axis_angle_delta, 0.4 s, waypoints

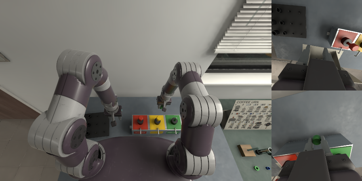R 434 -197 919, 2 0 -100, 0 -100 0, 29. L 301 127 1025, 0 0 -100, 0 -100 0, 46. Base. Head 0 55. Camera 15 0 1734, 57 0 -82, 0 -100 0

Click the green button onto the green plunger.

right position: -7.4 -5.3 7.2; rotation: -0.33 0.94 -0.06 0.7; gripper: 2.3
left position: 0.0 0.0 0.0; rotation: 0.60 -0.80 0.00 0.1
base: 0.0 0.0 0.0
head: 0.2 0.1
